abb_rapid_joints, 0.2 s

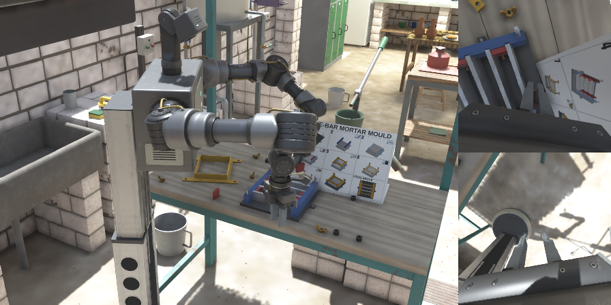R joints 103 27 -121 129 -63 -6 -25, 401 -200 1072, 0 0 -100, 53 -85 0, 32. L joints 88 34 -119 82 -74 0 84, 515 376 979, -14 20 -97, 83 56 0, 7. Torso joints 916. Base. Camera 296 -1504 1933, -4 90 -43, 100 4 1
T_ROB_R: MoveAbsJ [103.0,26.9,-120.7,128.7,-63.3,-6.0,-25.1], vmax, fine, tool0;
T_ROB_R: g_MoveTo 31.9;
T_ROB_L: MoveAbsJ [87.7,33.6,-119.2,82.4,-73.9,0.5,83.8], vmax, fine, tool0;
T_ROB_L: g_MoveTo 6.9;
Set_torso [916.1];
Set_base [0.0,0.0,0.0];

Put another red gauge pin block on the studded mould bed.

T_ROB_R: MoveAbsJ [103.0,27.0,-120.7,128.8,-63.3,-6.0,-25.0], vmax, fine, tool0;
T_ROB_L: MoveAbsJ [85.8,27.9,-119.2,76.2,-72.9,6.0,100.2], vmax, fine, tool0;
T_ROB_L: g_MoveTo 0.0;
Set_base [-0.2,0.0,0.0];
